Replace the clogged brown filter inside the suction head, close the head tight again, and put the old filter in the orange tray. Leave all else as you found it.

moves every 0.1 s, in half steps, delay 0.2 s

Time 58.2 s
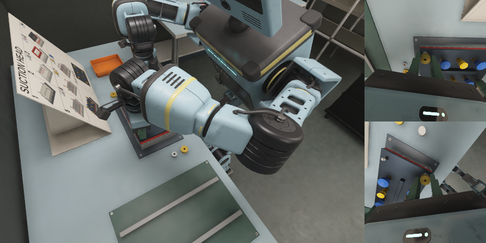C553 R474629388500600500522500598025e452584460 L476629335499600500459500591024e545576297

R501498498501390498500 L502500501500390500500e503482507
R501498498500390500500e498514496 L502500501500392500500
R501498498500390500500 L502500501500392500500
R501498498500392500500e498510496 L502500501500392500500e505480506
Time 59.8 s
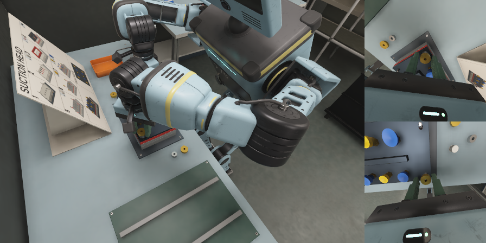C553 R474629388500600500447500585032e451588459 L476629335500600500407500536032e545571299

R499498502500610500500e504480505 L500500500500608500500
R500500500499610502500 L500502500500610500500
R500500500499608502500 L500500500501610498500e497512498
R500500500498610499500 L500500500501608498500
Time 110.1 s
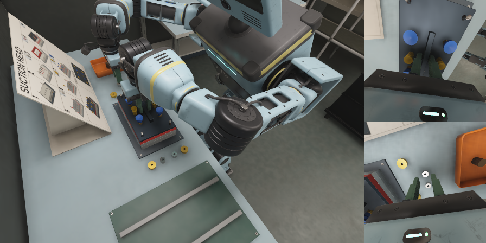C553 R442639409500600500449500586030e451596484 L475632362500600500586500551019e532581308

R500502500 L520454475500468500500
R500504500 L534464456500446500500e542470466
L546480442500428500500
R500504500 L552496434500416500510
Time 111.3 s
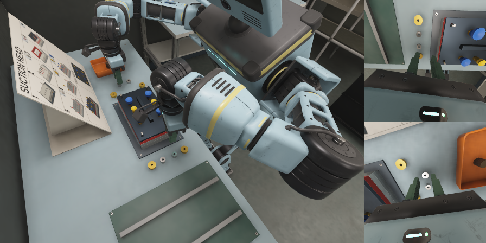C553 R442641409500600500449500586030e451597484 L500626329499600501462499592029e563574286

R500502500 L502566497
L500542500
L502518501
L500504500
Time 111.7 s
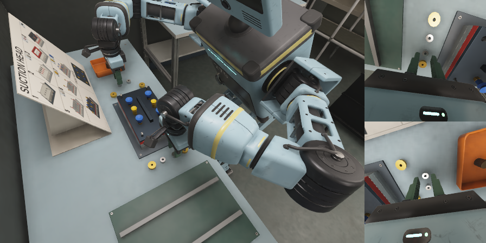C553 R441642409500600500449500586030e451597484 L502641326500600500449500586029e567580282

hold
hold
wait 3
R500512500 L500510500
R502524501 L500522500
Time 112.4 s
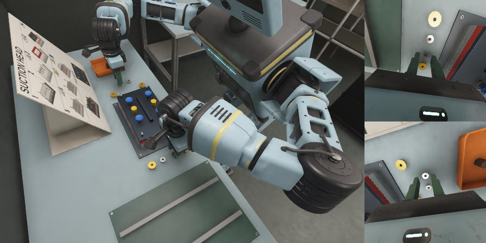C553 R442642409500600500449500586030e451597484 L502642326500600500450500586029e566581282

R500528503 L500526500
R499522502 L500520500
R500512500 L500512500
L500504500
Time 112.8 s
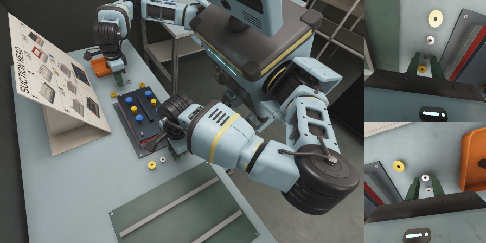C553 R442646409500600500449500586030e451599484 L502646326500600500450500586029e566583282

R500502500
R500500500501500498478 L500500500500500500479
R500500500
hold
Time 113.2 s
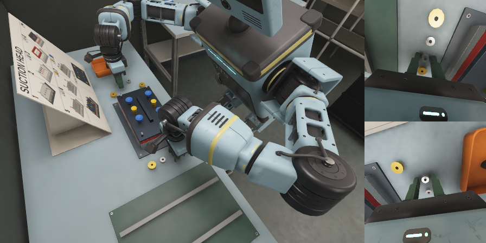C553 R442647409500600500449500586030e451600484 L502647326500600500450500586029e566584282

hold
hold
hold
hold
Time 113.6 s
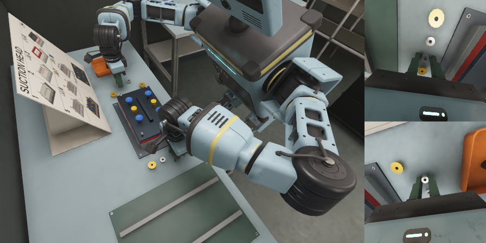C553 R442647409501600500449500586017e451600484 L502647326500600500450500586020e566584282

hold
R500474500 L500480500
R500446500 L500460500
R501420498 L500440500
R503408492 L500428503e507464507
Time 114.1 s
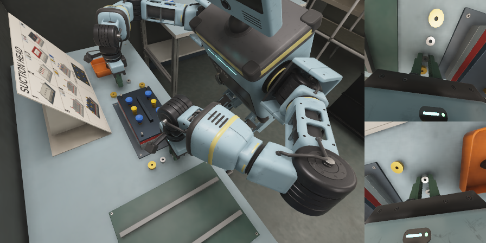C553 R442647409501600500449500586017e451599484 L502647326500600500450500586017e566583282

R512418467502500501500 L498422513e501456513
R522440437e499448436 L494426525e494474508
R529470415e503450424 L488450548e471468524
R531490404e504470412 L484476567
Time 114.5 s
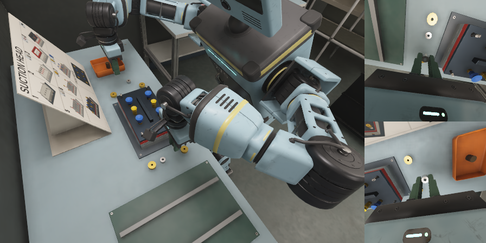C553 R443627406500600500450500586017e451591479 L502631327500600500450500586017e567576283

R533500406e506486409 L483490576
R532502410 L485498573
R522512435 L490512549
R514522463 L495520524
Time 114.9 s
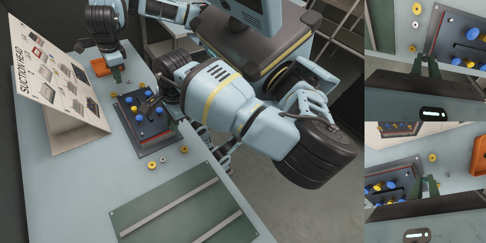C553 R449623386501600501449499586017e452583460 L499623341500600500450501586017e558570290

R506516485 L497514508
hold
hold
hold
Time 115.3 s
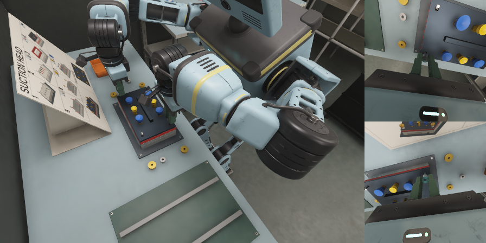C553 R452626376500600501449499586017e453584451 L498626348500600500450500586017e553570293

hold
L500504500
R500502503 L502508501
R502506501 L503510500
R500508500 L501508498
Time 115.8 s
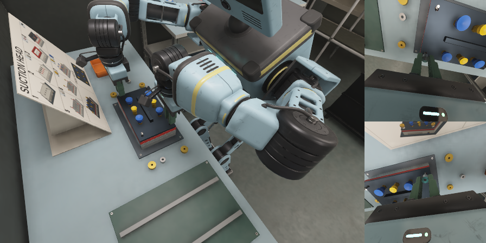C553 R453626376500600501449500586017e453584451 L498627348500600500450500586017e553570293

R498510499 L498508499
R498510499 L498510499
R500506500 L500506500
R502502501 L502502501
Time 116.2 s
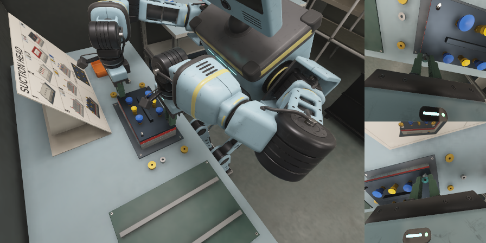C553 R453628376500600501449500586017e452585451 L498629347500600500450500586017e553571292

hold
L502502501
R499500502 L499500502
L499500502
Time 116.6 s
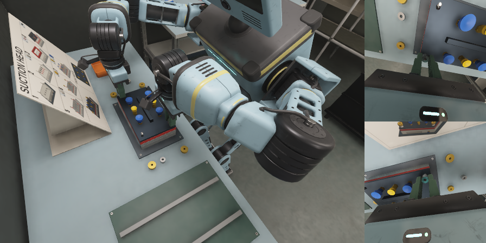C553 R453629376500600500449500586017e452586451 L498629348500600500450500586017e553572292

R500502500 L500500500
L500502497
R501506498 L501506498
R500510500 L500510500
R500514500 L500512500
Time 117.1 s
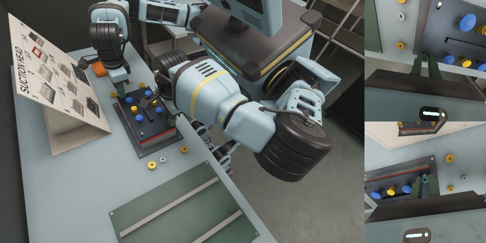C553 R453629376500600501449500586017e452586451 L498630348500600500450500586017e553572292

R500520500500500500500 L500512500
R498500499 L498496499
hold
hold
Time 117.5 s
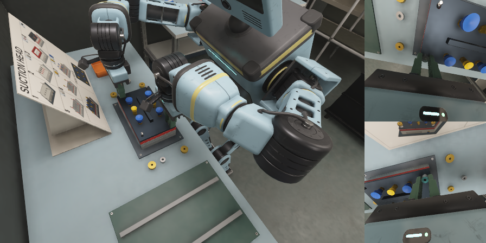C553 R453629376499600500450500586017e452586451 L498632348500600500450500586017e552573292

hold
hold
hold
hold
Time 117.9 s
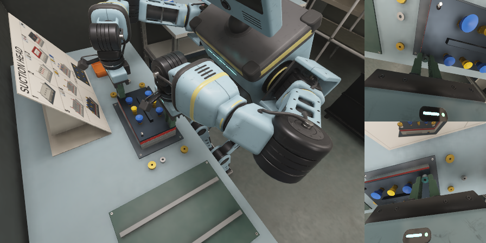C553 R452629376500600500449500586017e452586451 L498631348500600500450500586017e553573292

R502500501 L502500501
L502502501
R502506501 L500504500
R502510501 L500506500
R501512498 L500506500
R503510500 L500504500
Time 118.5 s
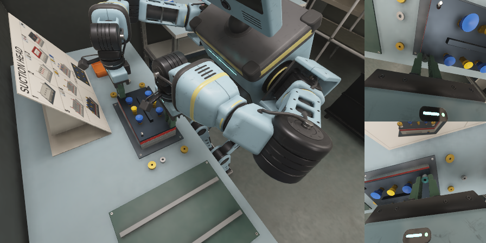C553 R453629376500600500450500586017e452586451 L498631348500600500450500586017e553573292

R502506501 L500502500
R502502501498500499512 L500502500500500500512
hold
hold
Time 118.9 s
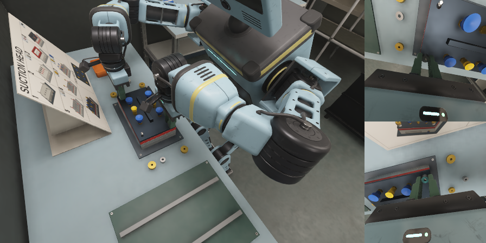C553 R453631376500600500450500586017e452587451 L498632348500600500450500586017e552574292

hold
hold
hold
R500474500 L500478500
R500452507 L499460494
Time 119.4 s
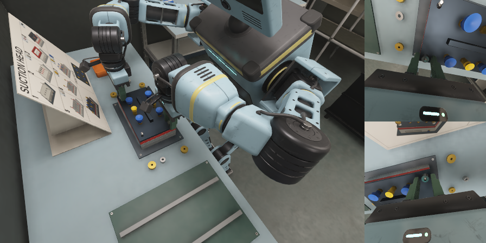C553 R453631376500600500450500586029e452587452 L498632348500600500450500586029e552574292

R497460542 L495460472
R492482583 L492472445
R490496603 L486486426e531504480
R492502605 L485500418e532508479
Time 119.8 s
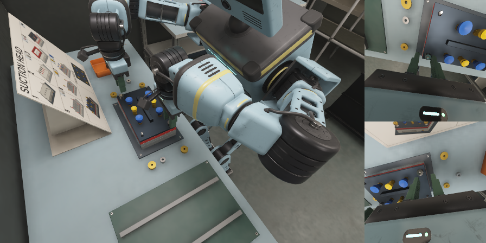C553 R452624383500600499450500586029e452584455 L497625343500600500450500586029e554572291

R495510604 L488520417
R495522597e510512596 L489540426
R495552573 L492560453
R495576545 L495572477
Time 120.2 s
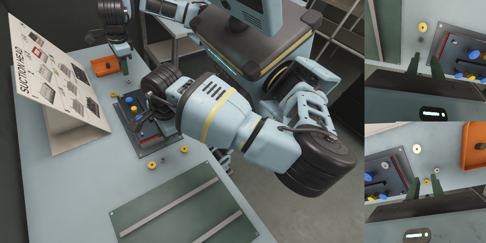C553 R451625406500600499450501586029e451587477 L494627326500600500450500586029e561574287

R498572520 L499562492
R501554506 L500542497
R500526500 L500520500
R500508500
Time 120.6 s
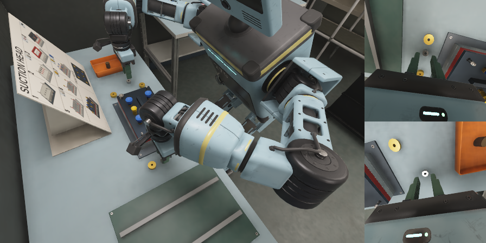C553 R451640414500600500450500586029e453593490 L493640321500600500450500586029e562582284

hold
hold
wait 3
R500512500 L500510500
R498522499 L499522502
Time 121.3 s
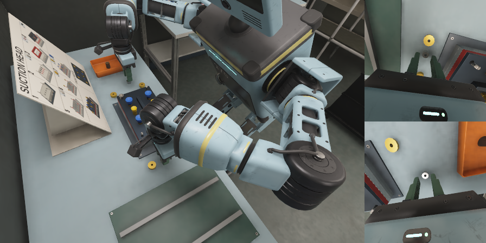C553 R451642414500600500450500586029e453595490 L493642321500600500450500586029e561583284

R498526499 L500526500
R500522500 L500522500
R502514501 L500512500
R500504500
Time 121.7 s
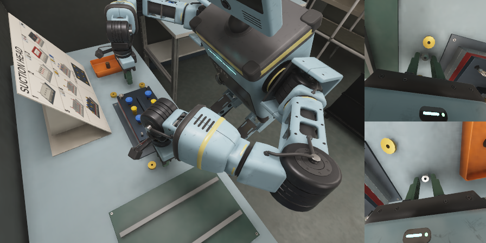C553 R450645414500600500450500586029e453597490 L493646321500600500450500586029e561585283

hold
R500500500500500500479 L500500500500500500479
hold
hold
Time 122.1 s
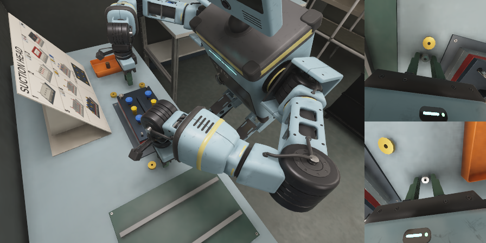C553 R451647414500600500450500586029e453598490 L493647321500600500450500586029e561586283

hold
hold
hold
hold
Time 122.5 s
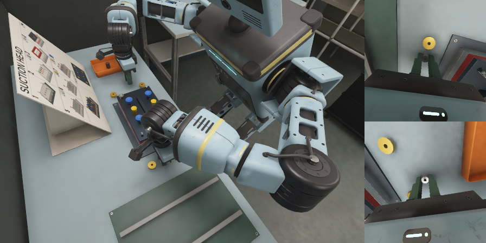C553 R451647414500600500450500586017e453598490 L493647321500600500450500586017e561586283

hold
R500474500 L500482500e503482502
R500446500 L500462500
R501420498 L500440500
R505408493e502454484 L499426502e503486502
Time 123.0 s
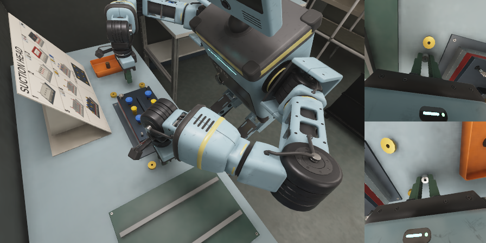C553 R450643414500600500450500586017e453597490 L493644321500600500450500586017e561584284

R524418473e498452464 L490420507e496466512
R546440452e495462442 L480428515e481456523
R560468437503500500500e492472428 L461450531e460466533
R568490428e494480419 L446474545
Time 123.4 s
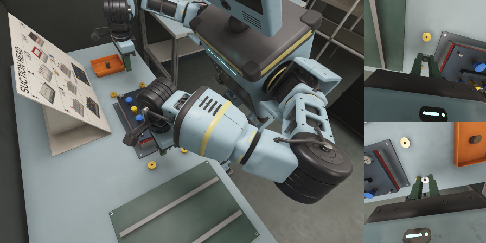C553 R454626410500600500450500586017e453588486 L492628322500600500450500586017e561578285

R571502425e496486419 L438490549
R566504432e501488422 L443500545
R549512449 L462512532
R528520471 L483520517
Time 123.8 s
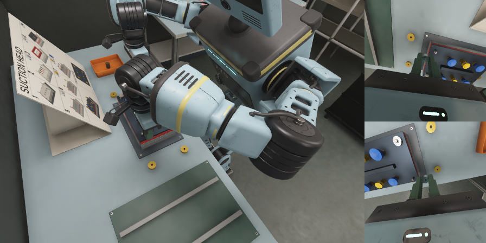C553 R469623394500600501450499586017e452583469 L480623332501600500450500586017e550573294

R511514488 L494514505
hold
hold
hold
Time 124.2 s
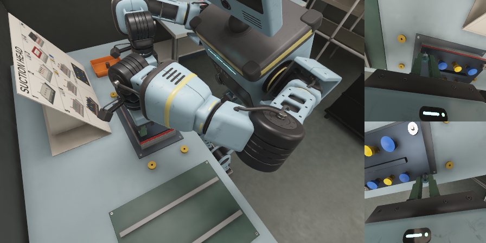C553 R474626388500600501450500586017e452583460 L476626335500600500450500586017e545574298

R502502501 L500502500
L500506500
R500506503 L500508500
R499508502 L500510500
R500510500 L500510500
R500508497 L498508499
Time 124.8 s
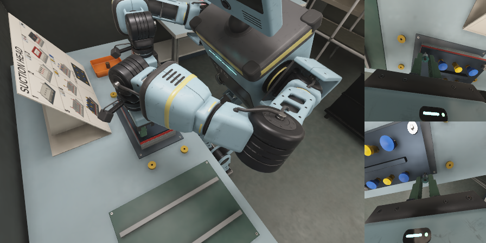C553 R474627389500600500450500586017e452583460 L476627335500600500450500586017e544575297

R501508498 L500506500
R502502501
hold
R500500503
